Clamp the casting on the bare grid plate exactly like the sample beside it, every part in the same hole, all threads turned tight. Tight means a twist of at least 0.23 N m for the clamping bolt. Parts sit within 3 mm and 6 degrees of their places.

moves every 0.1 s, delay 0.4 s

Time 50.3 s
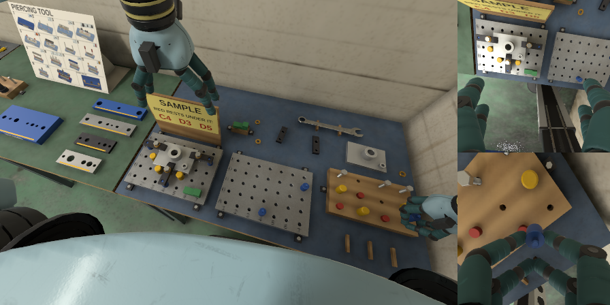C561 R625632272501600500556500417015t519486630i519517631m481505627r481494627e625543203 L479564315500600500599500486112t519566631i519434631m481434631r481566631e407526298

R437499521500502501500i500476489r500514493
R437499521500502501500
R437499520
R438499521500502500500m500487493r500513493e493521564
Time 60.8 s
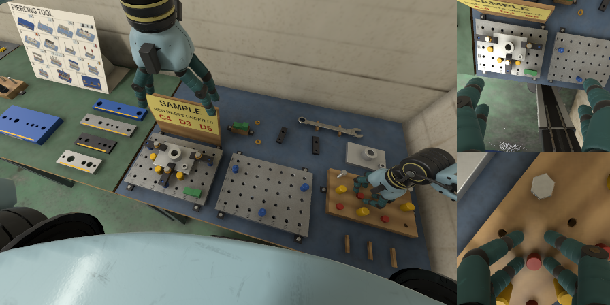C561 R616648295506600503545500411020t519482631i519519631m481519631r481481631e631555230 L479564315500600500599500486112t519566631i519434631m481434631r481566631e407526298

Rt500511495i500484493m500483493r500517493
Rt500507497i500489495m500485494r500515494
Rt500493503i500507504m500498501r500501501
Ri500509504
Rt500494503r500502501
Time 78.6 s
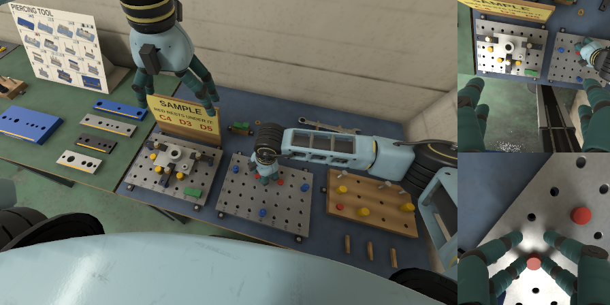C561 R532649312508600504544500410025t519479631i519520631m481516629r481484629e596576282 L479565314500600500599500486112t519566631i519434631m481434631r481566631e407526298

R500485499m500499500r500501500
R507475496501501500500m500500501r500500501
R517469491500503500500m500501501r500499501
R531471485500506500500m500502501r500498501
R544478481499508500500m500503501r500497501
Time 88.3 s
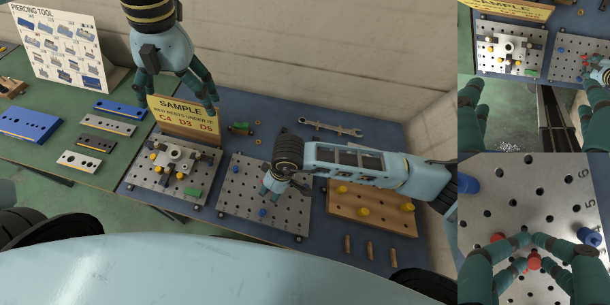C561 R539644295506600495439500421004t519488629i519508627m481516630r481485631e607577273 L479564315500600500599500486112t519566631i519434631m481434631r481566631e407526298

R500506499t500511495i500484491m500472485r500528484
R500506499t500503499i500494498m500480491r500520491
R500505499t500497502i500504502m500489496r500511496
R500503499t500491504i500512505m500498500r500502500
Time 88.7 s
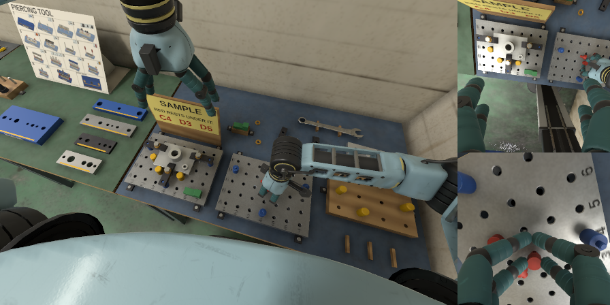C561 R539647295506600495439500421000t519492627i519504625m481515630r481485630e606577273 L479565314500600500599500486112t519566631i519434631m481434631r481566631e407526298

Rt500492503r500502499
Rt500497501i500505502m500494498r500506498
R500500499t500506497i500492497m500485494r500515494
Rt500513494i500482491m500477489r500523489
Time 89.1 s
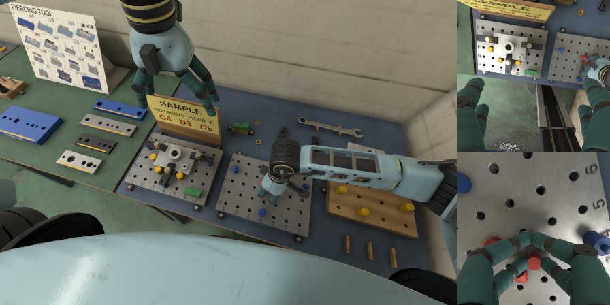C561 R539649295506600495439500421000t519490628i519505626m481516630r481485630e606578273 L479565314500600500599500486112t519566631i519434631m481434631r481566631e407526298

Rt500513494i500481490m500475487r500525487
Rt500508496i500488493m500476488r500524488
Rt500501499i500497498m500483492r500517492
Rt500491503i500510503m500496498r500503498
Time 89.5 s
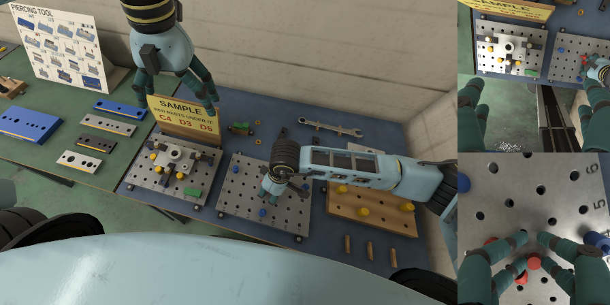C561 R539649296506600495439500421004t519488628i519509628m481516630r481485631e606578273 L479565315500600500599500486112t519566631i519434631m481434631r481566631e407526298

Rt500485505i500519506m500506501r500493501
Rt500486504i500519506m500507501r500492501
Rm500508501r500492501
Rm500504500r500493500
Ri500502500r500494500
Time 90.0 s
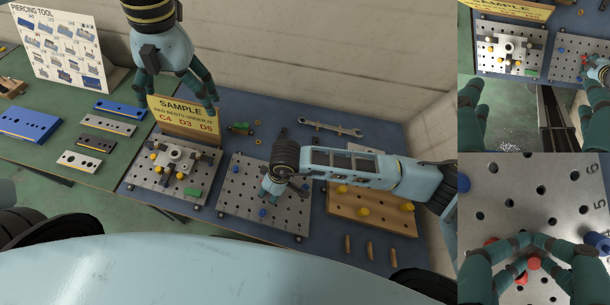C561 R539649295506600495439500421002t519488628i519507626m481516630r481484630e606578273 L479565315500600500599500486112t519566631i519434631m481434631r481566631e407526298

hold
Rt500501500r500500501
hold
Rr500502500
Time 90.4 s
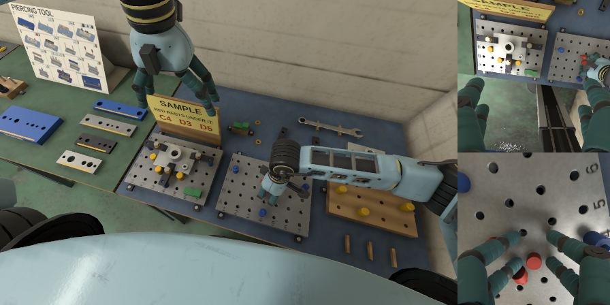C561 R539649296506600495439500421030t519477631i519523631m481523631r481477631e606578273 L479565315500600500599500486112t519566631i519434631m481434631r481566631e407526298

Rr500503500
hold
R500499499r500503500
R500493499
R500486499
R500479499
R500476499r500499500
R500478499
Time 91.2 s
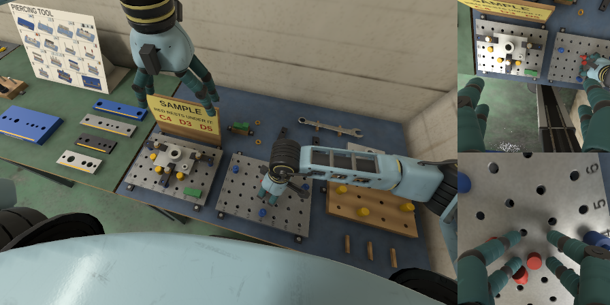C561 R539649295506600495439500421029t519477631i519523631m481523631r481477631e606578273 L479565315500600500599500486112t519566631i519434631m481434631r481566631e407526298

R500482499
R500489499
hold
hold
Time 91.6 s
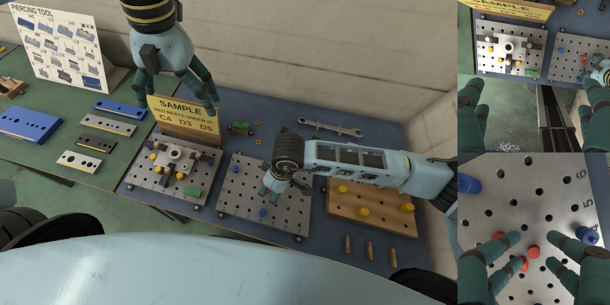C561 R539642295506600495439500421029t519477631i519523631m481523631r481478631e607576273 L479565315500600500599500486112t519566631i519434631m481434631r481566631e407526298

hold
R496496507501504501500
R491494516502509502500
R486495526504515503500
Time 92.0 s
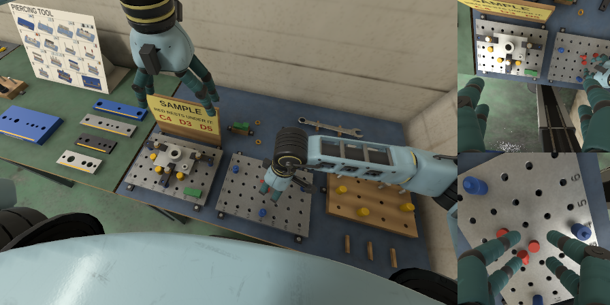C561 R539638295506600495439500421029t519477631i519523631m481523631r481477631e607574274 L479565315500600500599500486112t519566631i519434631m481434631r481566631e407526298

R484500531505518504500
R487507526504515504500
R491512517503510503500
R496510507
hold
